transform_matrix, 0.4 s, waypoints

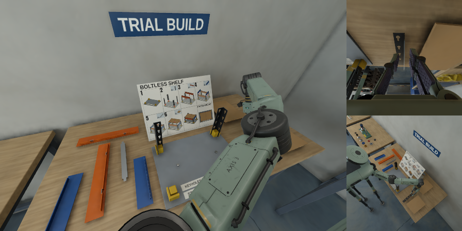R 497 -577 71, -49 -4 -87, 7 -100 0, 26. Base. Head -20 39. Camera 237 -29 506, 73 -26 -63, -34 -94 0
matrix: 0.867 0.068 -0.493 0.497 0.058 -0.998 -0.036 -0.577 -0.495 0.002 -0.869 0.071; gripper: 0.026
base: 0.000 0.000 0.000
head: -0.344 0.681

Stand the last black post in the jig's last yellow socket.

matrix: 0.864 0.059 -0.501 0.491 0.052 -0.998 -0.028 -0.578 -0.501 -0.002 -0.865 0.033
